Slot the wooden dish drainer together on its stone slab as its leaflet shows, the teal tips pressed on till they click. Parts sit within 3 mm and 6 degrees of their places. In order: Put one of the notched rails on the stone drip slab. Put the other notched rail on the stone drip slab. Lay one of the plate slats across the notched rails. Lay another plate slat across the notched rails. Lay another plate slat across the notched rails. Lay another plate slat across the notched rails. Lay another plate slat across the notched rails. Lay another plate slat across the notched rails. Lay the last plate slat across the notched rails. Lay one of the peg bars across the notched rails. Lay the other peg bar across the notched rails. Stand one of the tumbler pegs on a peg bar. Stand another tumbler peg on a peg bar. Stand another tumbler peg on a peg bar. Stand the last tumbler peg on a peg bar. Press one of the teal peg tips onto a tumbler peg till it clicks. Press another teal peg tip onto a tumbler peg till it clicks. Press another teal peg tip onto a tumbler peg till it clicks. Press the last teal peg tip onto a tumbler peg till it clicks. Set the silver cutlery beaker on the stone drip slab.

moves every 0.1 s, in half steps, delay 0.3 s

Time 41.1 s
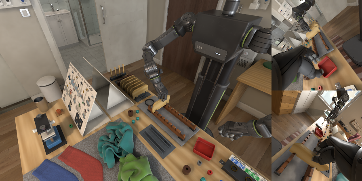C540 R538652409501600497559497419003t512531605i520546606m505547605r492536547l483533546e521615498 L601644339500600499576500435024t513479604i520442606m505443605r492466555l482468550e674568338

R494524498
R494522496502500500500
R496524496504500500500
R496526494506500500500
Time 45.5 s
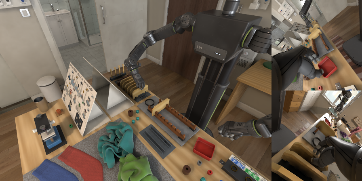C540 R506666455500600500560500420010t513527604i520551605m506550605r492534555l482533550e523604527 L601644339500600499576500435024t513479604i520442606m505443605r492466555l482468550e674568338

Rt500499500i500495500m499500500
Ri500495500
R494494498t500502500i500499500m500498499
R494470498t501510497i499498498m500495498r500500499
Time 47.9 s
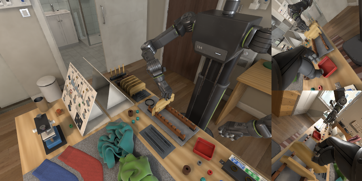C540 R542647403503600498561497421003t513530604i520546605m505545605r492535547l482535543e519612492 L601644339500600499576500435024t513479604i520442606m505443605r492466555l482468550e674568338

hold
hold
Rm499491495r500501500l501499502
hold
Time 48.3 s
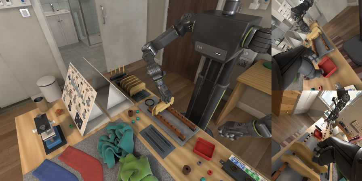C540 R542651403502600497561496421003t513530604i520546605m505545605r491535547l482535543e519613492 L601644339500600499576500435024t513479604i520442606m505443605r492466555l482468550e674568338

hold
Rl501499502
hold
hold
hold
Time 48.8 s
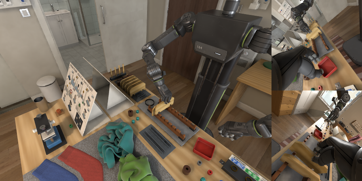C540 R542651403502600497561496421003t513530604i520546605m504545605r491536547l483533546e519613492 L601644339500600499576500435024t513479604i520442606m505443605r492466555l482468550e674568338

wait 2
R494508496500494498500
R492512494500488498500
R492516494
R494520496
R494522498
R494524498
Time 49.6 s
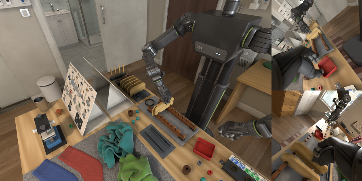C540 R542652403503600497564496423003t513530604i520546605m504545605r491536547l483533546e519613491 L601644339500600499576500435024t513479604i520442606m505443605r492466555l482468550e674568338

R494524500500500502500
R496524500
R498526500498500504500
R498526500496500506500
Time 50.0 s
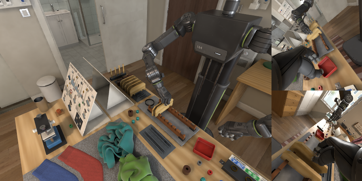C540 R542655403503600497565496424003t513530604i520546605m504545605r491536547l483533546e520614490 L601644339500600499576500435024t513479604i520442606m505443605r492466555l482468550e674568338

R498524500
R498520500496500504500
R496516500
R496510500
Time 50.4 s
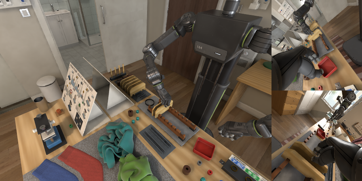C540 R542658403500600496565496424003t512530604i520546605m504545605r491536547l483533546e521615491 L601644339500600499576500435024t513479604i520442606m505443605r492466555l482468550e674568338

hold
hold
Rt501508498i499496499m500496498l500499501
R494504498t501500500i500499500m500499500l500500501
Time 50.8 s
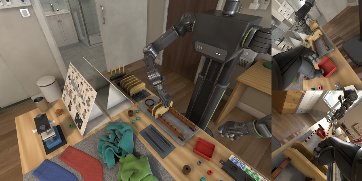C540 R543660403499600494565496424003t512530604i520546605m504545605r491536547l483533546e522615492 L601644339500600499576500435024t513479604i520442606m505443605r492466555l482468550e674568338

Rt500499500i500501500m500501500l500501500
R494500498t500499500i500502500m500502500l500501499
R494486500t500499500i500503500m500503500
R490472506t500498500i500503500m500503500
R476474526t500495500i500506500m500506500r500498502l500500501
R458486552502500500500t500497500m501506500r500499503l500500502
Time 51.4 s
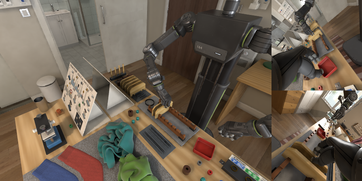C540 R543659403499600494565496424007t513528605i520548606m504547605r491536547l482534546e521615492 L601644339500600499576500435024t513479604i520442606m505443605r492466555l482468550e674568338

R439500578r500498506l500500503
R427506593504502500500m501502500r500500504
R419510603r500500502
R417512605504502500500r500500502l500500501
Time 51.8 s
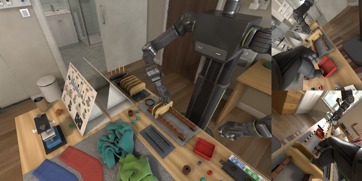C540 R539655408499600495565496424016t513524605i520553606m504553605r492535549l482534547e519612499 L601644339500600499576500435024t513479604i520442606m505443605r492466555l482468550e674568338

R415512607504502498500
R415512607504504498500
R415512607504504500500r500500502
R415510607504504500500
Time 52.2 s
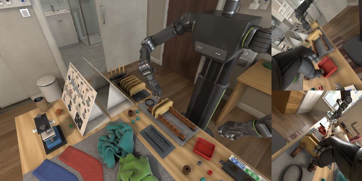C540 R527656426499600496564497423017t513524605i520554606m505554605r492534553l482534549e519606514 L601644339500600499576500435024t513479604i520442606m505443605r492466555l482468550e674568338

R417512607504502500500
R419512605504502500500
R425520593504502500500
R435530578504502500500e514454556
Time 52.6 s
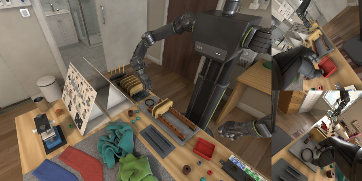C540 R513657444500600497562498422017t513524605i520554606m505554605r492534555l481534549e520600526 L601644339500600499576500435024t513479604i520442606m505443605r492466555l482468550e674568338

R456544550
R474554526
R486544510
R492528502
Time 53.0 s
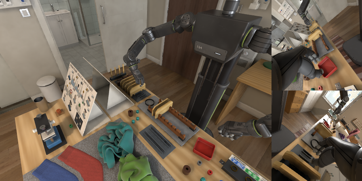C540 R503660459500600499562499421017t513524605i520554606m505554605r492534555l481534549e521597530 L601644339500600499576500435024t513479604i520442606m505443605r492466555l482468550e674568338

hold
hold
hold
R492506498t500504500i500496500m500497500l501499501
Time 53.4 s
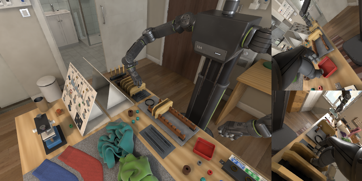C540 R501665461500600500562500421017t513524605i520554606m505554605r492534555l481534549e521598530 L601644339500600499576500435024t513479604i520442606m505443605r492466555l482468550e674568338

Rt500506500i500494500m500495500
Rt500506500i500494500m500495500
R494506498t500506500i500493500m500494500
R494506498t500506500i500493500m500495500
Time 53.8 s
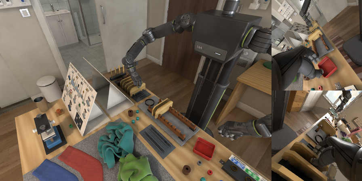C540 R501666461500600500562500421012t513527605i520551606m505552606r492534556l482533550e521599529 L601644339500600499576500435024t513479604i520442606m505443605r492466555l482468550e674568338

Rt500501499i499498499m500494499
Rt500506498i499496498m500498499
R494502500t501513495i498494497m500496497r500500498l500500498
R494480498t502520493i498492497m500495497
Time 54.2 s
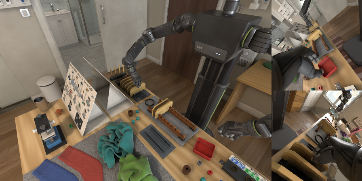C540 R501665461500600500561500421005t513529606i521547607m505547606r492534556l482533550e521599529 L601644339500600499576500435024t513479604i520442606m505443605r492466555l482468550e674568338

R496454494t502519493i498491497m500493496r500500497l501500498
R510434476l501500498
R526430452i498490496r500500498
R547440426m499492496r500500498l500500498
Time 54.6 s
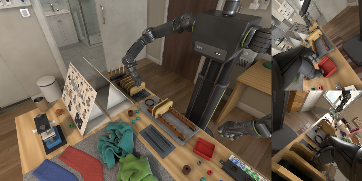C540 R501662461500600500561500421003t513531605i520547606m505547605r492534554l482533548e521597530 L601644339500600499576500435024t513479604i520442606m505443605r492466555l482468550e674568338

R561454404498500498500r500500498l500500498
R569464393
R573468389r500500498l500501498
R575470389498500498500e488512464
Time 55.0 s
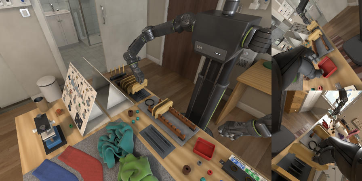C540 R508651451499600500562500421003t512531605i521546606m506547605r492534551l482533546e519596529 L601644339500600499576500435024t513479604i520442606m505443605r492466555l482468550e674568338

R575468389496500498500e486512456
R575468389t503517493r500501498l500501499
R573468389496500498500
R573468389
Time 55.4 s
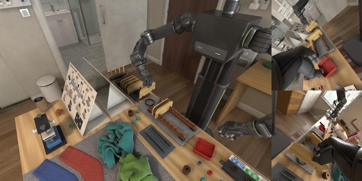C540 R521645433500600499562499421003t512531605i521546606m505547605r492534549l482534544e517601518 L601644339500600499576500435024t513479604i520442606m505443605r492466555l482468550e674568338

R573470389
R573474389496502498500
R569486395r500501499l500501499
R555520416
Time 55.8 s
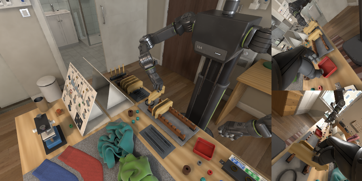C540 R535640414501600498562498421003t512531604i521546606m505547605r492535548l482535543e515605502 L601644339500600499576500435024t513479604i520442606m505443605r492466555l482468550e674568338

R536556440
R518578466
R506578484
R498556496
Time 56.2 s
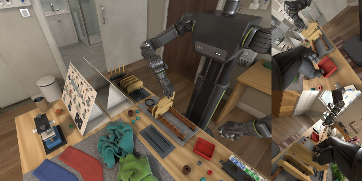C540 R545641399502600497561497421003t512531604i521546606m505547605r492536547l482535542e517609487 L601644338500600499576500435024t513479604i520442606m505443605r492466555l482468550e674568338

hold
hold
hold
hold
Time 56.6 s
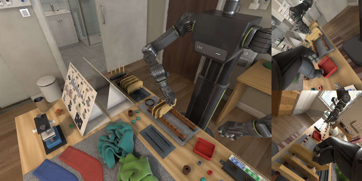C540 R547650398502600497561496421003t512531604i521546606m505547605r492536547l482536542e520613486 L601644339500600499576500435024t513479604i520442606m505443605r492466555l482468550e674568338

R494506498
Rt504517493l501499502
hold
Rl501499502
R496504498l501499502
Ri498492497
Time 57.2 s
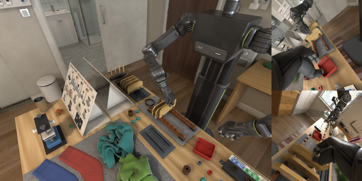C540 R546651398502600497561496421003t513531604i521546606m505547605r492536547l482535543e520613486 L601644339500600499576500435024t513479604i520442606m505443605r492466555l482468550e674568338

Rl501499502
hold
hold
hold
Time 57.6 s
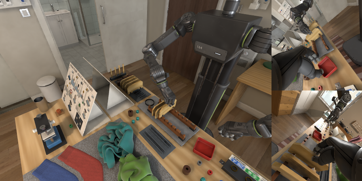C540 R547651398502600497561496421003t513531604i521546606m505547605r492536547l483534545e520613486 L601644339500600499576500435024t513479604i520442606m505443605r492466555l482468550e674568338

hold
R496510498500504500500
R496514498500508500500
R496520498
R496520498
R494522498
R494524498
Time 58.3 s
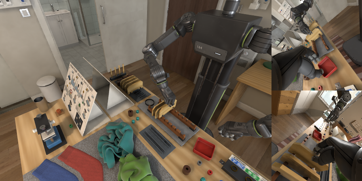C540 R547652398502600496559496419003t513531604i521546606m505547605r492536547l483533546e520614487 L601644339500600499576500435024t513479604i520442606m505443605r492466555l482468550e674568338

R494524498
R496524498
R496524498500500498500
R494526498
